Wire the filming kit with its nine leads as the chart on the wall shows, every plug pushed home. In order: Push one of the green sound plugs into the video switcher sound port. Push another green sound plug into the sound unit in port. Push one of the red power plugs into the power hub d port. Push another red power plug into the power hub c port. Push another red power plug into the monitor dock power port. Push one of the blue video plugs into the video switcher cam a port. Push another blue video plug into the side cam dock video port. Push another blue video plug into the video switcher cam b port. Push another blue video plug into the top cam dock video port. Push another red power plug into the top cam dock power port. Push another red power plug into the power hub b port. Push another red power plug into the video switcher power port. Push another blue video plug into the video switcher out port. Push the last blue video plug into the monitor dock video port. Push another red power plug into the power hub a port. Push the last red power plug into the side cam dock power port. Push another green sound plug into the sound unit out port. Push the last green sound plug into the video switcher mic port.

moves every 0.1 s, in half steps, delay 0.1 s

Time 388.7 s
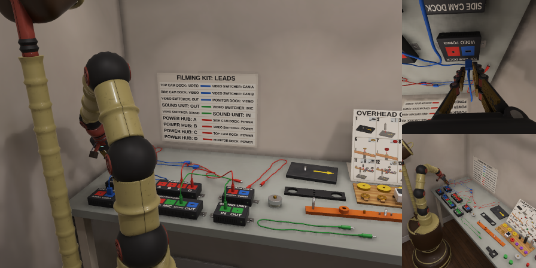C519 R408643579514587548404500528019e441533464

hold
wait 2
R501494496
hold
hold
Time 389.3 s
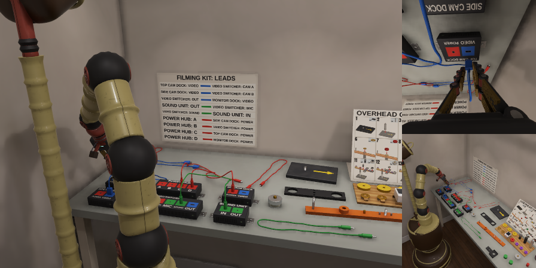C519 R408643579514587548404500528019e442533464

hold
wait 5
R496498476503500500500
R491502460503502500500
R492502465
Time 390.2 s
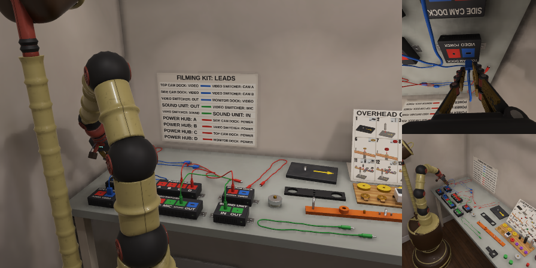C519 R407643575514586549404500528019e442532461

R497504485
R500506500
R502506501e492498514
R501508498
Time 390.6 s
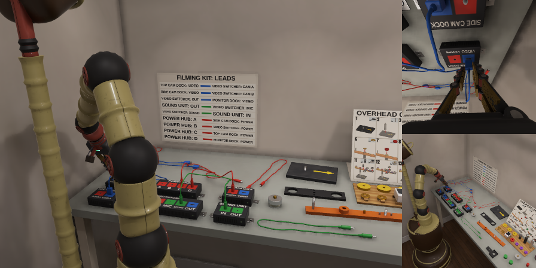C519 R406645574515586549404500529019e441532462

R501510496
R501516496
R499518494
R499522494
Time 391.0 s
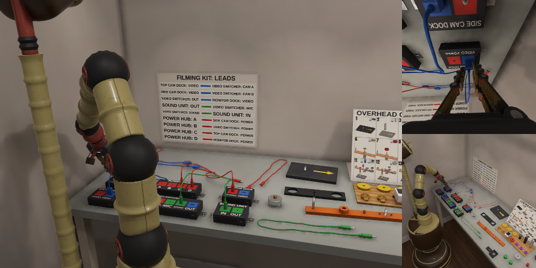C519 R406646573515586550404499529019e441532463

R501524493
R499522492
R500518490
hold
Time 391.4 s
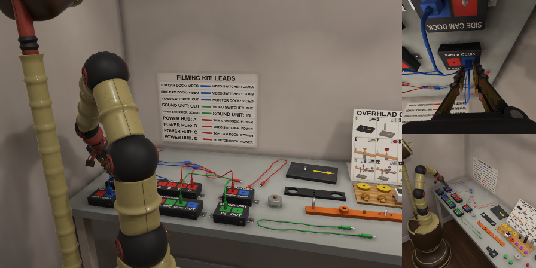C519 R406648573515585551404500529019e440533463

R500518490
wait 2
R501506493
R502498497494500501510
R502494497
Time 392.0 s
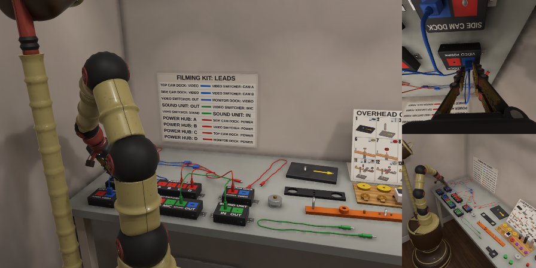C519 R406648573515585550404500529019e441533463

hold
hold
hold
hold
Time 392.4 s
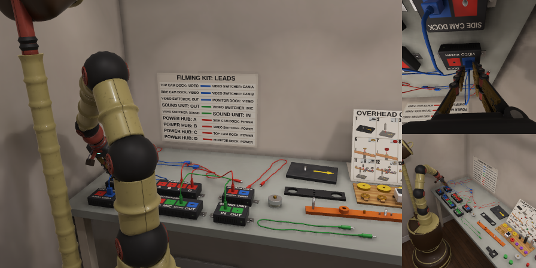C519 R406647573515586549404500529024e441532463

R499496494499500502492
R492486471492500504500
R487472449482500506500
R488448450474500507500
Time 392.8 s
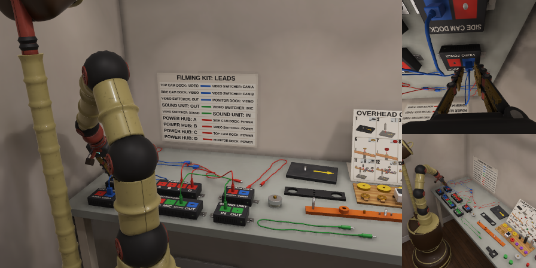C519 R405647571514587547404500529029e441532462

R493430464465500508500
R493420479461500510500
R498418486460500512500
R509418489463498512500
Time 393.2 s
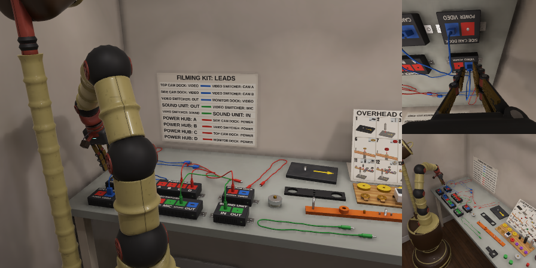C519 R403632563507597523404500528021e444528460

R525422491466494511500
R552444498475486506500
R582470506485478503500
R598488508492474501500
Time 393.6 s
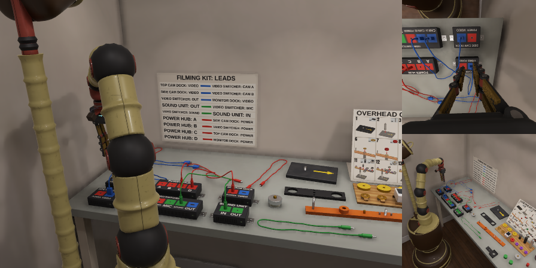C519 R410619562500600503402500521021e447528464

R601496511497474500500
R600500512500472497500
R600500512501472496500
R601500511501474498500
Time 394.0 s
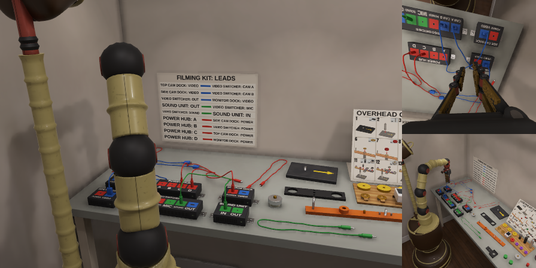C519 R429619564499600500400499504021e452528464

R601500511501474498500
R601500511501474498500
R600500512500472497500
R600500512500472497500
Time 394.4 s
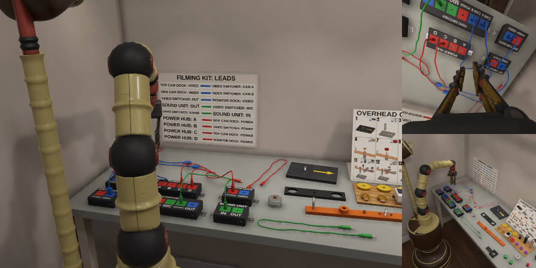C519 R449620567499600500401499485021e457528465

R600500512502474497500
R599500510502474497500
R599500510501474498500
R600500512501474498500
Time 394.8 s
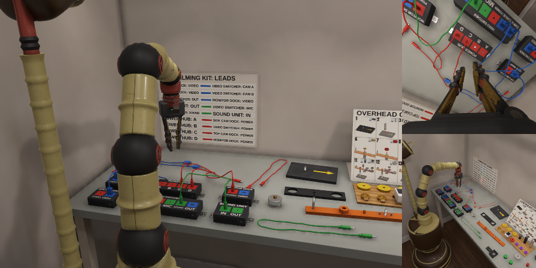C519 R473620570499600500407499463021e463529469

R600500512500474497500
R599502510500472497500
R599500510501472498500
R599500510501474498500
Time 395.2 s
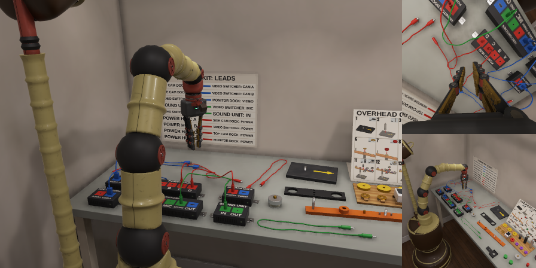C519 R494621573499600500416499445021e470532474

R598500511501474498500
R597508510502472497500
R592520509501472496500
R579540506500474497500
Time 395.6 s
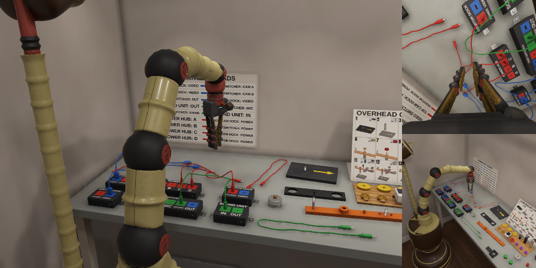C519 R514623576499600500429499429021e479536480

R560554504501476498500
R540552504501480498500
R523538500501486498500
R511518499
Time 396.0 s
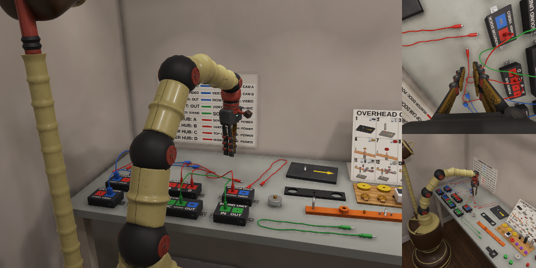C519 R526633578499600500442499419021e484540485

R502504497501498498500
hold
hold
R501498498
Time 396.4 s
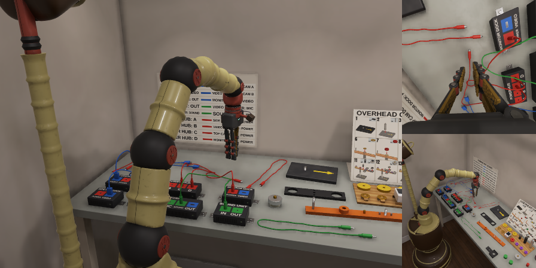C519 R527635578500600500443500418021e484540485

hold
R501498498
R501498498
hold
hold
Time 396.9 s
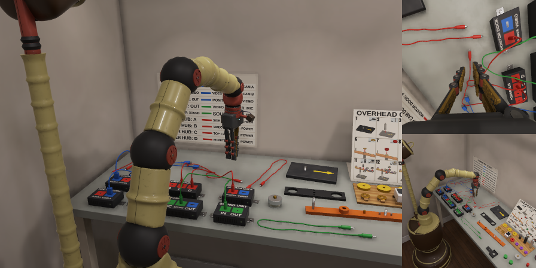C519 R527635578500600500443500418021e484540485

hold
R503522492
R506546487
R507566485
R505570491
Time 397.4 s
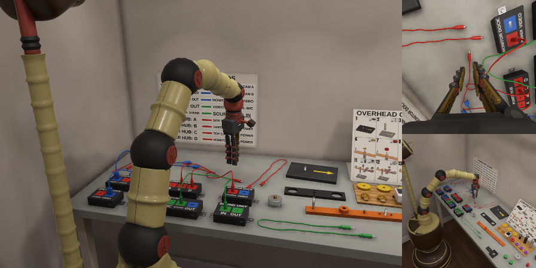C519 R528642577500600500443500418021e485541486

R502568494
R501560496
R498546496
R500534497
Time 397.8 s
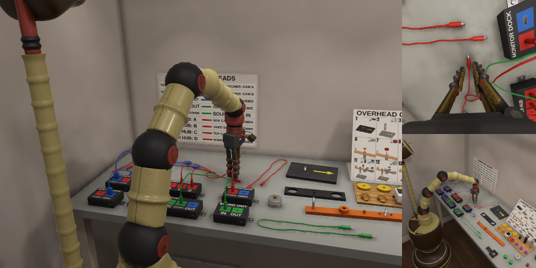C519 R528658576500600500443500418021e487545490

R500522497
R500516497
hold
R500502497500500500486
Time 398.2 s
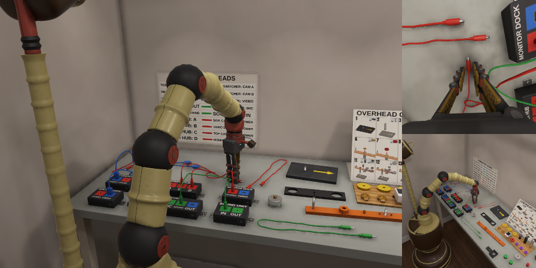C519 R528661576500600500443500418021e487546491

hold
hold
hold
hold
hold
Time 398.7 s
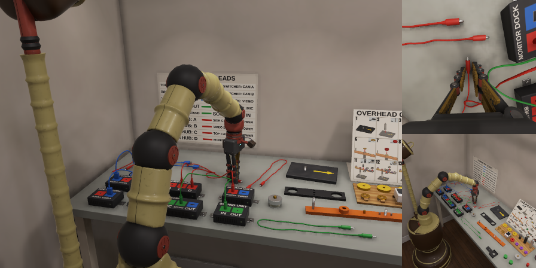C519 R528661576500600500443500418015e487546491

hold
hold
hold
hold
R501472498502502501500
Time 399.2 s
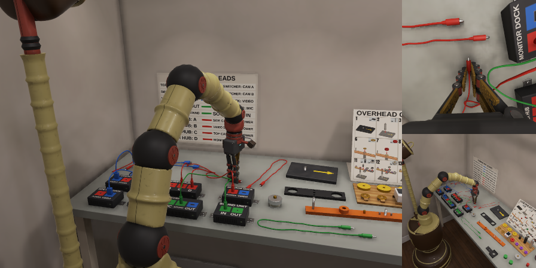C519 R528661576500600500443500418011e487546491

R501442498502504501500
R501410498505512504500
R501400496505518507500
R500396497505524509500
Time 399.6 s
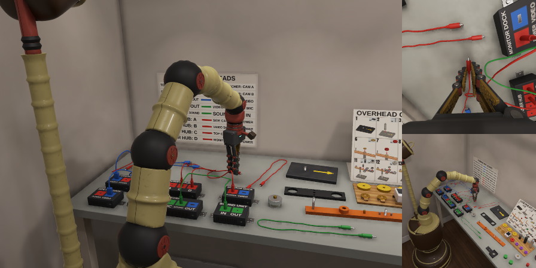C519 R528649576498600502438501422011e486543487

R491400498507528511500
R464420497508530509500
R435440495508530509500
R412468492509530507500
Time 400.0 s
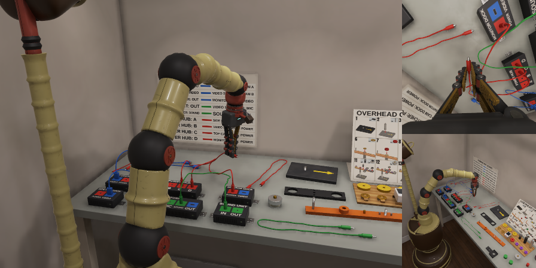C519 R521629575493599510422500438011e481535477

R405486491509528507500
R402496492509526507500
R402496492509524507500
R402496492509524507500
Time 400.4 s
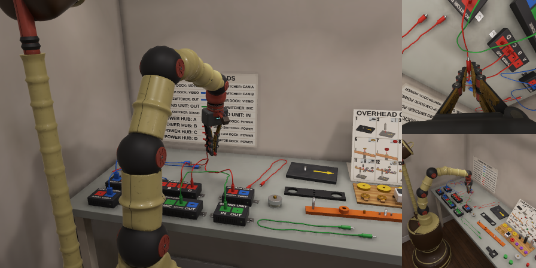C519 R503628574492598517412501453011e474531470

R402496492511526506500
R402494492511526506500
R401494490511524506500
R403496490511524506500
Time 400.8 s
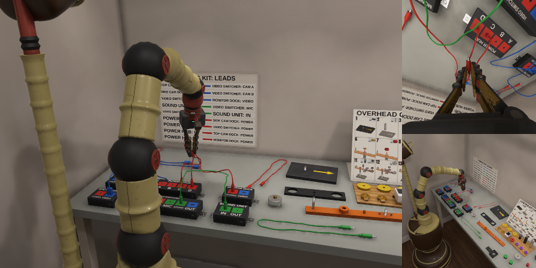C519 R479628573493596527404501472011e464527457

R402496492512524504500
R402496492512524504500
R401496490510524503500
R401496490510524503500
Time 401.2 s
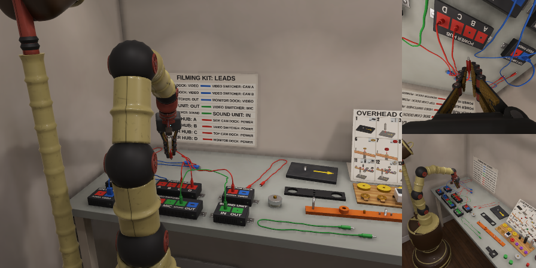C519 R458628571497593536400501491011e459526449

R401496490510524503500
R401496490510526503500
R399496489512526501500
R398498491512524501500
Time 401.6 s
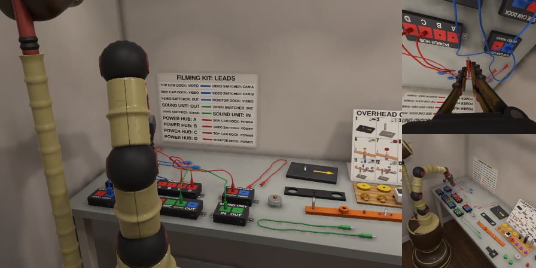C519 R437628570505590543400501510011e455526446

R401502490512524501500
R410518495509522502500
R426540503507518501500
R461564517504512501500
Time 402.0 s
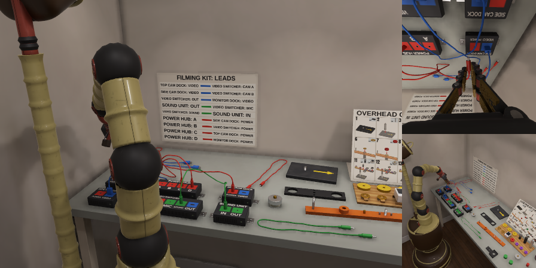C519 R418632570513587548403501526011e449528451

R494576533
R516568554
R526552567
R524528567
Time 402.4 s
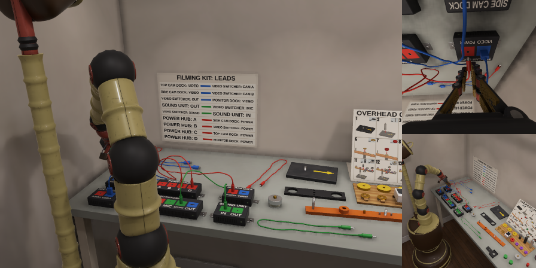C519 R418646579514587548404500528011e445532461

R521512557
R514512531
R506522505
R501518488
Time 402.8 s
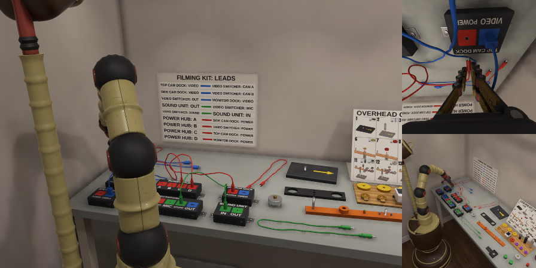C519 R421652588514587548404500528011e443536472

R498502486
R498490483
R498484483
R496484482
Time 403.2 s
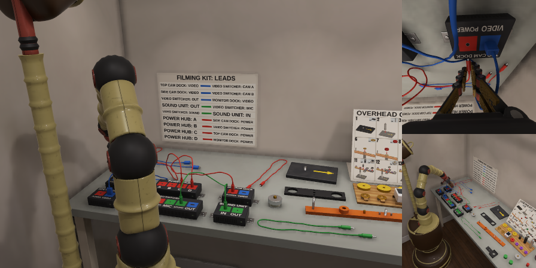C519 R421652586514586549404500528011e444536471

R498482480
R496482479
R496486479497500500504
R496488479
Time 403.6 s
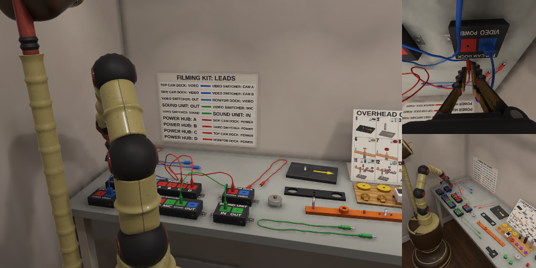C519 R420649583514586549404500528011e444534467

R498490480497500500490
R498484486
R499478492
R499474489
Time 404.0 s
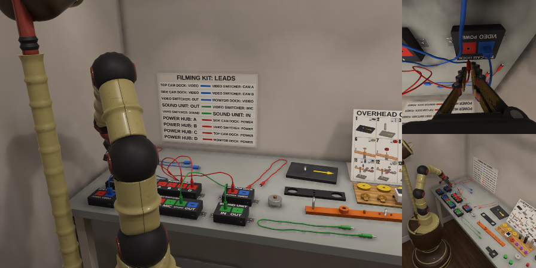C519 R419646581514587548404500528011e445533464

R498476483
R495484478
R494490475
R496494482
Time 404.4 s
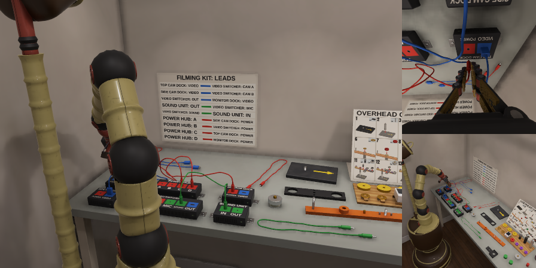C519 R418643577514587548404500528011e446531461

hold
hold
hold
hold
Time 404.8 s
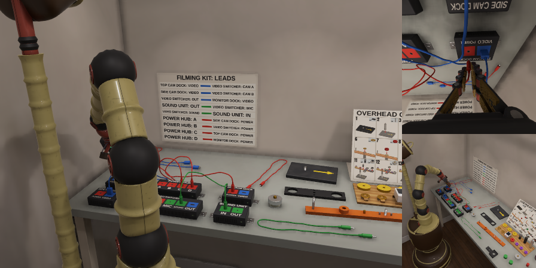C519 R418643576514587548404500528011e446531460

hold
R500494497
R500494497
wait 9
R496500476503502500500
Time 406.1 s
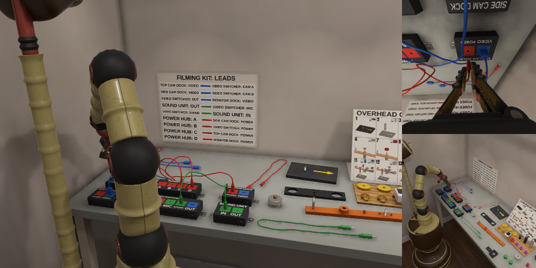C519 R418643576514587548404500528011e446531460

R489506459
R492506465
R498506486
R500506500
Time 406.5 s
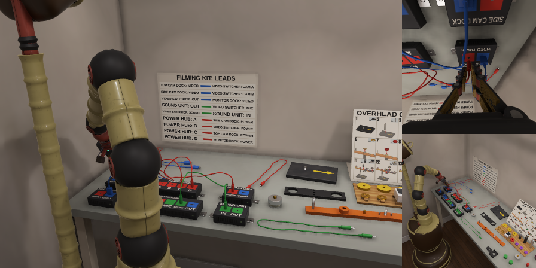C519 R416644571515586549404500529011e446531457

R500506500
R501508496
R502510494
R501514496
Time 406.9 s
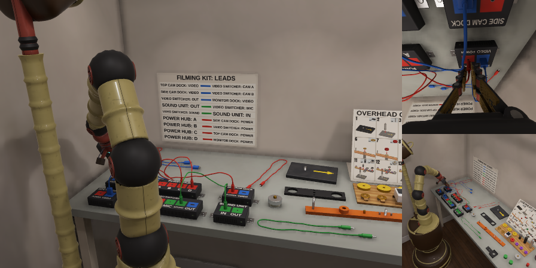C519 R416647571515586549404500529011e446532458

R501520496
R499522494
R499524494
R501524493
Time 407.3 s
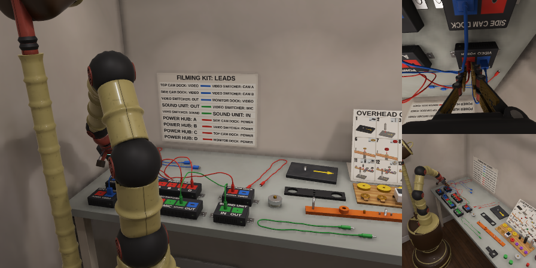C519 R416648571515585550404500529011e445532458

R500518490
hold
hold
R501506493
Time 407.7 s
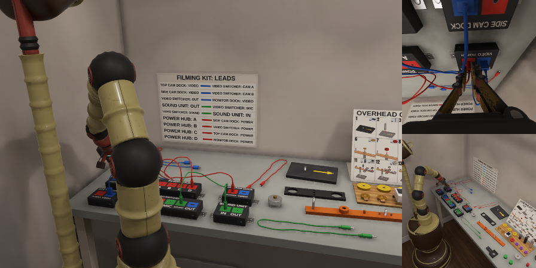C519 R416649571515585550404500529011e445532458

R502496497496500502510
R502494497
hold
hold
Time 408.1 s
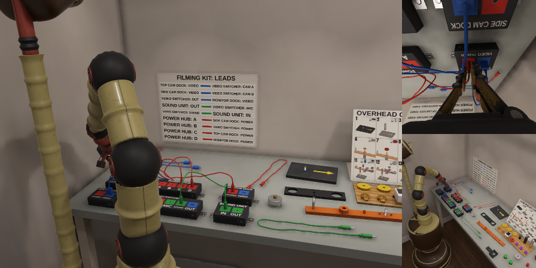C519 R416649571515586549404500529011e445532458

hold
hold
R499496494497500500500
R492486471490500503500
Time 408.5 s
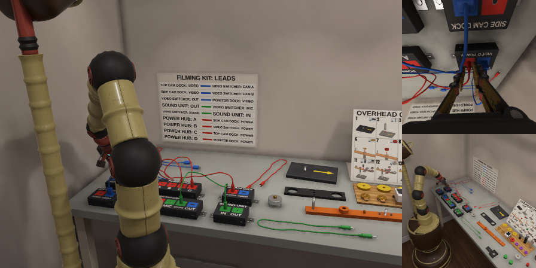C519 R416648571514586549404500529021e446532458

R487470449482500506500
R487446449473502509500
R487426464465502508500
R488416480461500510500
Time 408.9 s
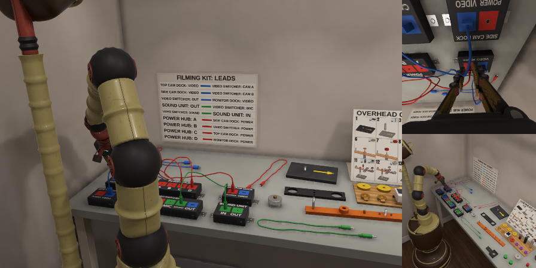C519 R414641562510593535404500529021e448528454

R490414490460500512500
R488412503462502513500
R484420520466502511500
R479448552477506507500
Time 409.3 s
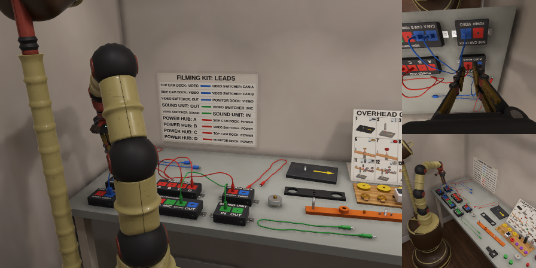C519 R411626560503599512404500529021e447528459

R478478582488508503500
R477498597494510501500
R476504598499510502500
R477506597500510500500
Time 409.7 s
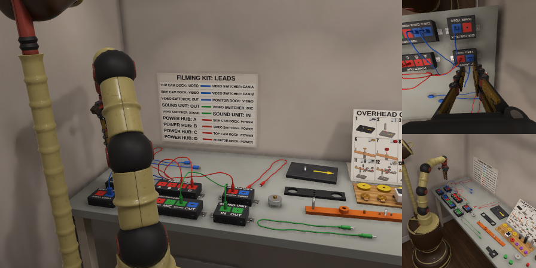C519 R406619578500600500406500535021e441536483

R479506595502508501500
R479514595502508501500
R478522592503510500500
R482542578503510500500
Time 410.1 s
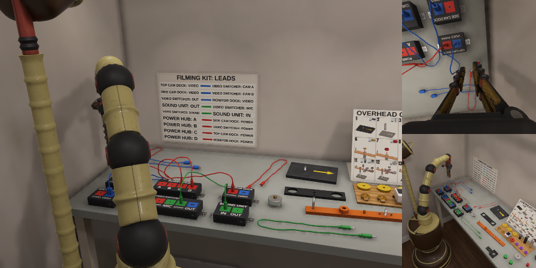C519 R401622599500600499408500540021e435550502

R486556560503510502500
R492552539503508505500
R497538523
R501518511503502502500
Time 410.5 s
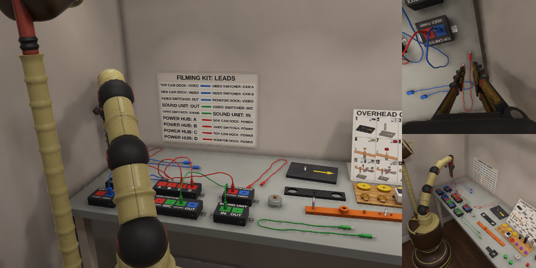C519 R398633611498600500411498546021e433559511

R502504501
R501496498
hold
R500502497502500501500
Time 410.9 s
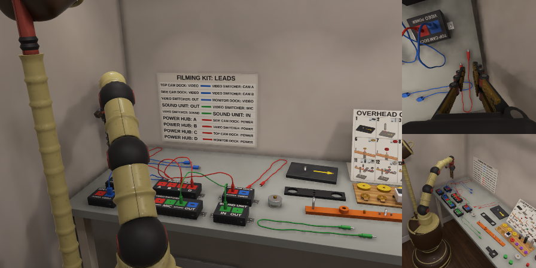C519 R398634612497600501411497546021e433559511

R498522493
R496546489502500504500
R494566488
R497572490
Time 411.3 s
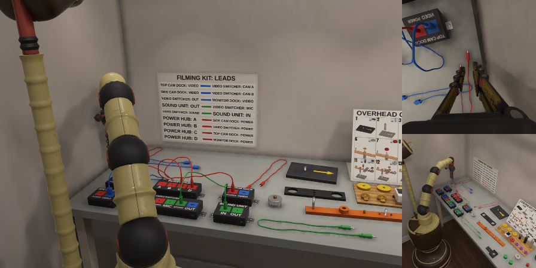C519 R397642611496600501411495546021e433559511

R499568494
R501560496
R502546497
R502534497
